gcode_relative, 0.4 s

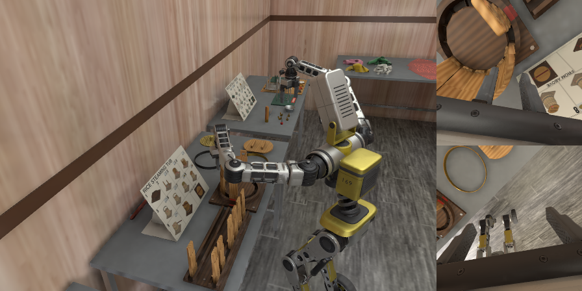R 516 -232 402, 0 0 -100, 0 -100 0, 110. L 489 311 190, 0 0 -100, 36 93 0, 34. Base. Camera -597 1200 1117, 68 -54 -50, -64 -77 -4

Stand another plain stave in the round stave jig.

T2 G91 G1 X-31.0 Y43.5 Z16.5 A0.0 B-0.1 C-4.1 S34.1
